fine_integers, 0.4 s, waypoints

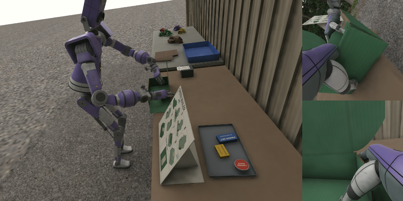R 524 -116 811, 31 68 -67, 94 -12 31, 96, tips 18 -10 123, 21 98 126, 4 106 125, -13 107 122. L 499 109 805, 49 -13 -87, 5 99 -11, 8, tips 13 -40 122, 20 -62 125, 4 -63 125, -13 -64 121. Base. Camera 542 -1317 1532, -9 84 -53, 99 3 -13
52401,-11640,81076,-18545,-18665,-11033,9600,1827,-977,12292,2093,9820,12616,420,10635,12517,-1252,10678,12159,49907,10910,80517,321,26267,-1690,818,1303,-3967,12232,2039,-6249,12524,384,-6321,12527,-1267,-6411,12124,0,0,0

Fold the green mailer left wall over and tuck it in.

52163,-11286,80496,-18497,-18855,-10957,8215,1311,-774,12290,2205,9217,12776,406,10681,12487,-1256,10666,12164,49359,10816,80709,267,27702,-1094,4098,1463,-1626,12325,2042,-7784,12433,385,-7645,12465,-1268,-7717,12127,-4,4,-1
